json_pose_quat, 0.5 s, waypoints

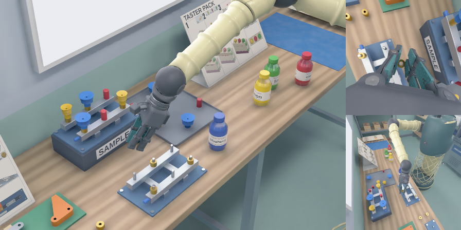R 857 299 946, 37 28 -89, 61 -79 0, 19. Camera 267 1372 1996, 32 -72 -61, -92 -40 0
{"arm": {"position": [0.857, 0.299, 0.946], "rotation": [0.075, -0.918, -0.316, -0.225], "gripper": 0.019}}

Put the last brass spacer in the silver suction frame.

{"arm": {"position": [0.845, 0.368, 0.926], "rotation": [0.074, -0.920, -0.310, -0.230], "gripper": 0.000}}
